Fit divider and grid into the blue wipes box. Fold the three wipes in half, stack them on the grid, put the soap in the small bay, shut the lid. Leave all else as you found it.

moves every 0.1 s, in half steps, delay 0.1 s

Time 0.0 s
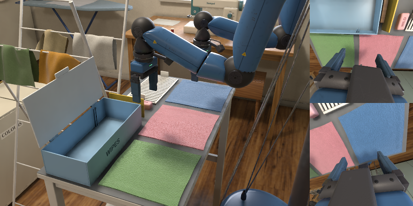C528 R545638558500600500553500585094e623595552 L489628495500600500553500585094e559593466

hold
B503504504
B509515513
B517529525
B523540534
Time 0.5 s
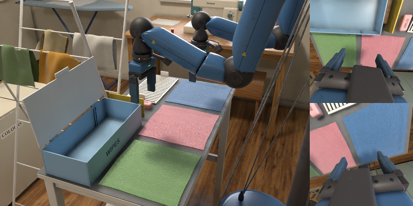C528 R537638553499600499549501587094e614595549 L484627488499600499549501587094e554593461

B526544539
B525542537
B521535530
B513522519
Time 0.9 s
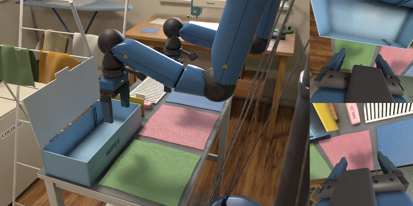C528 R509638530501600501539499592094e589595538 L463629460501600501539499592094e539593443

hold
hold
hold
hold
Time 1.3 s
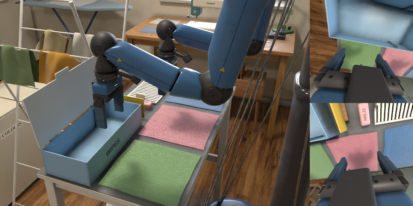C528 R510638530500600500538500592094e587595537 L465627459500600500538500592094e538593441

hold
hold
hold
hold
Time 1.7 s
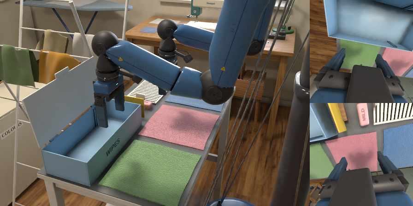C528 R508638529500600500538500592094e587595537 L463628458500600500538500592094e538593441

hold
hold
L501500502
R497508499e500508500 L499510498e500508500
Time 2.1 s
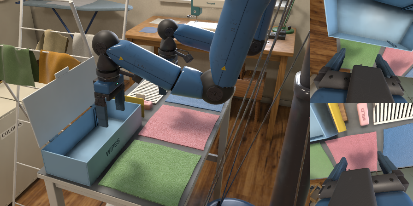C528 R509638530500600500538500592094e587595537 L464627459500600500538500592094e538593441

R496518498e500520500 L498520497e500520500
R499520498e500522500 L499520498e500522500
R502510499 L500510500
L501500502
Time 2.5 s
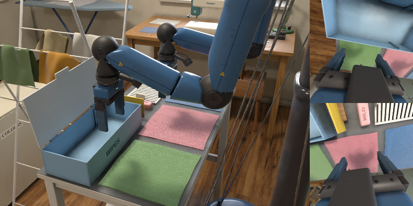C528 R509641529500600500538500592094e587598537 L464631458500600500538500592094e538597441

hold
hold
hold
R501500504 L503502515500500500462
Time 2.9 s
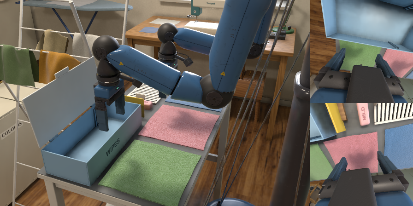C528 R509641529500600500538500592094e587598537 L464631459500600500538500592094e538597441

R503498512 L506502534
R508496523 L510500561
R514496532 L515500584
R516496535 L519502596
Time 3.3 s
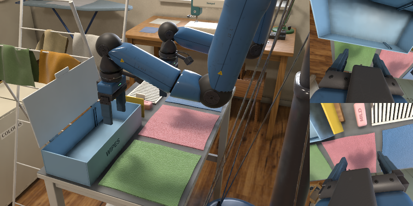C528 R511641534500600500538500592094e589598537 L466631471500600500538500592061e537597444

R516496535 L518502599
R513496534 L517502597
R513496534 L515502598
R513496534 L515502598
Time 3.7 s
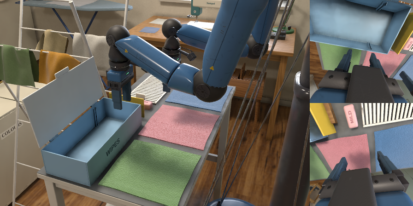C528 R514640542500600500538500592094e592598537 L470632493500600499538501592056e534595451

R513496534 L518502599
R513496534 L518502599
R515496533 L517502597
R514496532 L516502588
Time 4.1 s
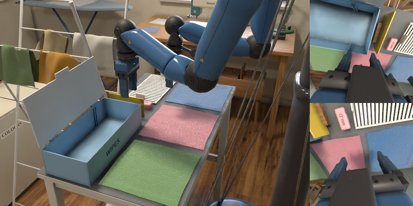C528 R517639549500600500538500592094e594598537 L474633515500600499538501592056e530592461

R511496527 L513500576
R508496519 L510500554
R505498511 L506500530
L502500513
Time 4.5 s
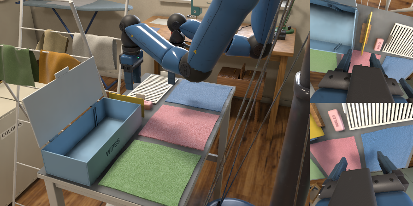C528 R519639554500600500538500592094e595598537 L476633528500600499538501592056e528589468

hold
hold
hold
hold
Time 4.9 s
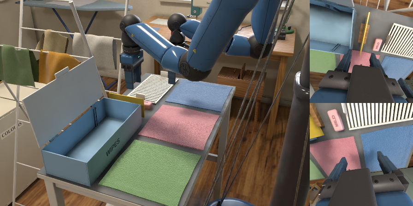C528 R519639554500600500538500592094e595598537 L476633528500600500538500592056e528589469

hold
hold
hold
L499498498
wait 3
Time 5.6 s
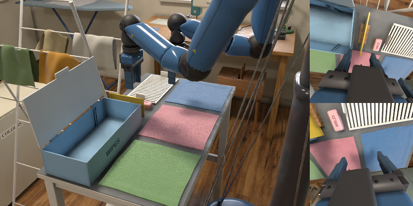C528 R519639554500600500538500592094e595598537 L476633528500600500538500592056e527589468

L492510503500500500466
L483524507
L470542513
L462556518
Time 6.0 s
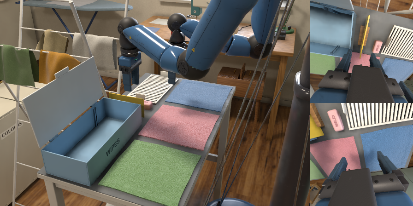C528 R519639554500600500538500592094e595598537 L473638530500600500538500592056e525587470

L468564517
L481564508
L492556503
L498544501
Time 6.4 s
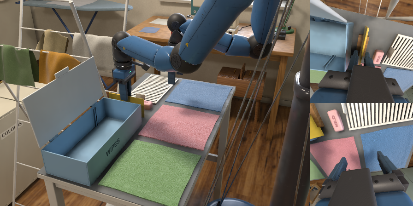C528 R519639554500600500538500592094e595598537 L468652532500600500538500592022e521584474

L502530499
L502518499
L500508500
hold
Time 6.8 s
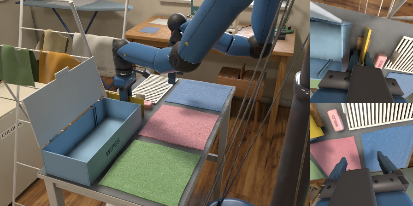C528 R519639554500600500538500592094e595598537 L468657532500600500538500592022e521584474

L500500500
L502500499502500499478
hold
R499498498
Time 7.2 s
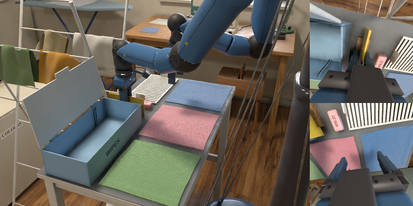C528 R519639554500600500538500592094e595598537 L468657532501600501538499592022e521584474

hold
R500500500
hold
hold
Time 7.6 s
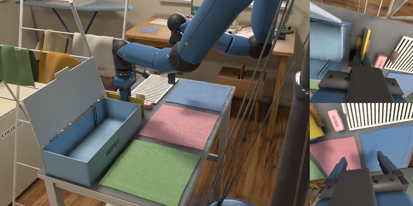C528 R519639554500600500538500592094e595598537 L468657532501600501538499592008e521584474

hold
L500486500
L500466500
L500440500498502501500
L500420500
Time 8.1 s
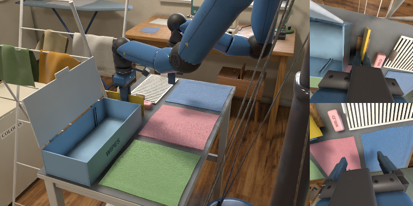C528 R519639554500600500538500592094e595598537 L468652532500600501538499592008e522585473

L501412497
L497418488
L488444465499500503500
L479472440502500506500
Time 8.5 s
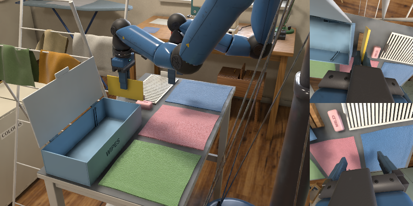C528 R519639554500600500538500592094e595598537 L467634530499600500539500592008e522586471

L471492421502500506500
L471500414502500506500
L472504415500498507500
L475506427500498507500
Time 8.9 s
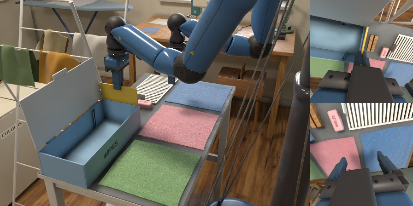C528 R519639554500600500538500592094e595598537 L461632513495600503539499592004e525590461

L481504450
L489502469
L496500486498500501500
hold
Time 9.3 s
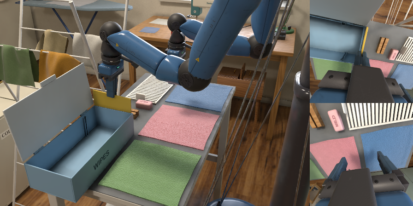C528 R519639554500600500538500592094e595598537 L458632504492600504539499592002e526592457

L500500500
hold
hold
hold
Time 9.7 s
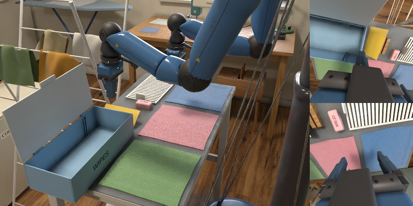C528 R519639554500600500538500592094e595598537 L457633503492600503539500592000e526592457

hold
L509504503500500500540
L521510510499498498540
L537518519499498496540
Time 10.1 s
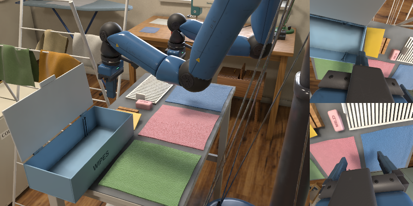C528 R519639554500600500538500592094e595598537 L459633504492600503538500592000e527592457

L551524526498498494540
L558528529498496494540
L558530529498496494540
L552526528498496494540
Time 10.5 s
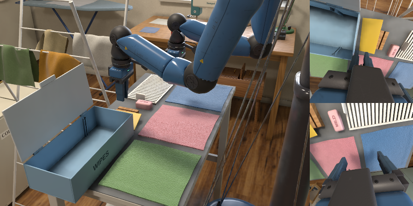C528 R519639554500600500538500592094e595598537 L470639510496600502536500593032e532593457

L546522522497498495540
L533516517498498497540
L518510509
L509504503
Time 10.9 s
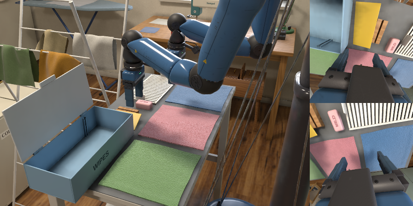C528 R519639554500600500538500592094e595598537 L479643514499600500534501594090e535594458

hold
hold
hold
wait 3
L501500502
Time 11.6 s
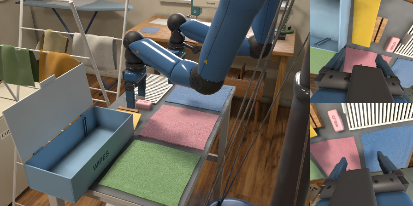C528 R519639554500600500538500592094e595598537 L480644514499600500534500594094e535594457

hold
hold
hold
L500510500
L498524501502498499500
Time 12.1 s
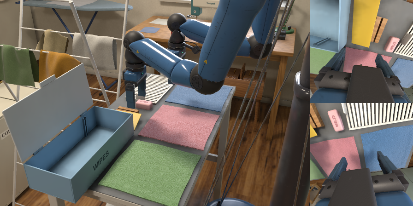C528 R519639554500600500538500592094e595598537 L480644515499600500534500594094e535594457

L498542501
L496558501500498500500
L496566501500496500500
L496566501500496500500
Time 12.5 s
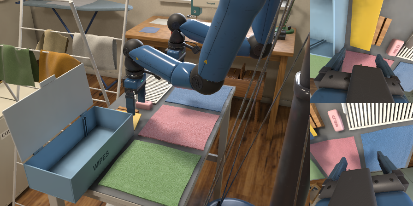C528 R519639554500600500538500592094e595598537 L479655515500600500533500595094e534594458

L497558499
L499546498500498500500
L498530497
L498514497
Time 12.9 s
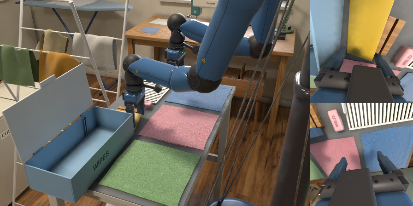C528 R519639554500600500538500592094e595598537 L478667515501600500530500595094e533593459

L500504500
L502502499
hold
hold
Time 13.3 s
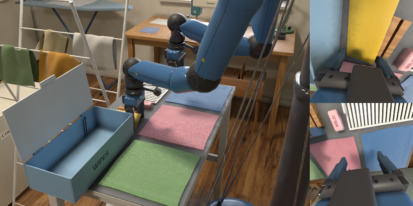C528 R519639554500600500538500592094e595598537 L478668514500600500530500595094e533593459

hold
L500502500
L500506500
L500508500
L500506500
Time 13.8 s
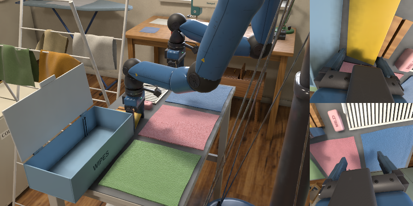C528 R519639554500600500538500592094e595598537 L478669514500600500530500595094e533593459

L500500500
hold
hold
hold
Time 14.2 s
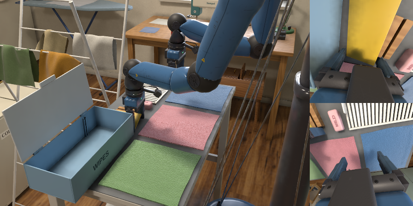C528 R519639554500600500538500592094e595598537 L478669514500600500530500595093e533593459

hold
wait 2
L500500500501500502495
hold
L500500500
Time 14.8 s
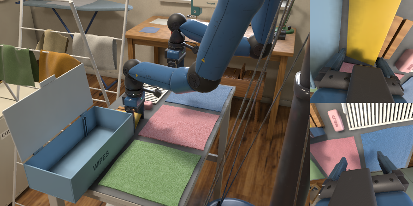C528 R519639554500600500538500592094e595598537 L478669514500600500530500595094e533593459

hold
L500500500500500500495
hold
L500500500500500500495
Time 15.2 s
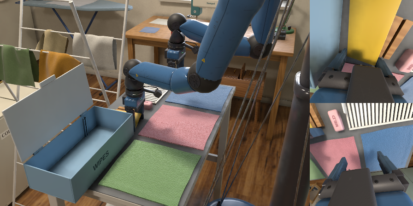C528 R519639554500600500538500592094e595598537 L478669514500600500530500595084e533593459

hold
L500500500500500500495
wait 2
L503494505
L506490513499502498500
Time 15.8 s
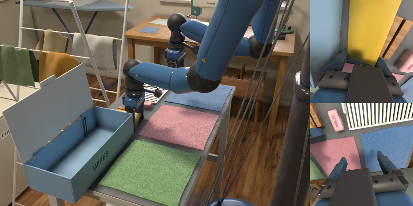C528 R519639554500600500538500592094e595598537 L478669515500600500530500595083e533593459

L508488523499506498500
L511488531502508499500
L513488534503508501500
L514488532500508500500
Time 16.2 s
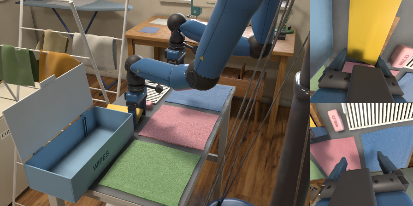C528 R519639554500600500538500592094e595598537 L480667520501600500535500594083e532593461

L510490522
L506494516500502500500
hold
L501498502
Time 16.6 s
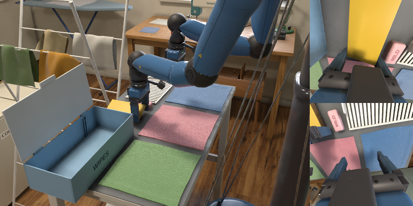C528 R519639554500600500538500592094e595598537 L482665525501600500538500593083e532591464

hold
hold
L500500500500502500511
hold
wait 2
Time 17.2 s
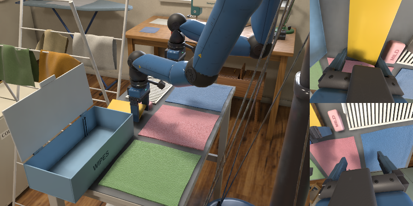C528 R519639554500600500538500592094e595598537 L482665525501600500538500592083e532591464

hold
hold
hold
hold
